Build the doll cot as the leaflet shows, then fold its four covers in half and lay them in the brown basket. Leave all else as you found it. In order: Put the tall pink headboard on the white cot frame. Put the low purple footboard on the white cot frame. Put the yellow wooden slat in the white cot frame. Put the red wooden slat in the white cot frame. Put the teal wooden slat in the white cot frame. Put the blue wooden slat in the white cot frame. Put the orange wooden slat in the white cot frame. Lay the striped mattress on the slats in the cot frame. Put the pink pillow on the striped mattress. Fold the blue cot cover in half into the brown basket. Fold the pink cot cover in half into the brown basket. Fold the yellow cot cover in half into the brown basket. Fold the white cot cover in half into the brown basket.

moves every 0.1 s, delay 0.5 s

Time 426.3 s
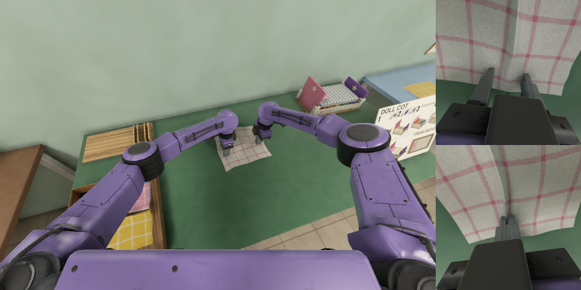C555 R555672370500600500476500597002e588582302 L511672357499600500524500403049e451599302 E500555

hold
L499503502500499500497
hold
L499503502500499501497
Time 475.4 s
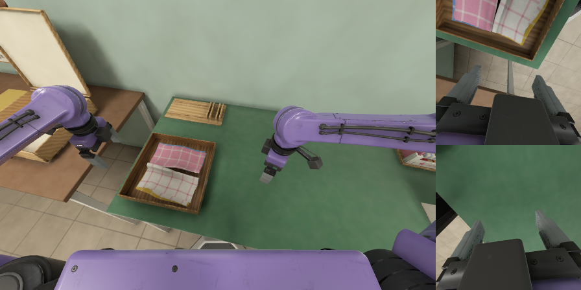C555 R546625308500600500549500587094e619548273 L410619320499600499494499400094e369574249 E500555

done
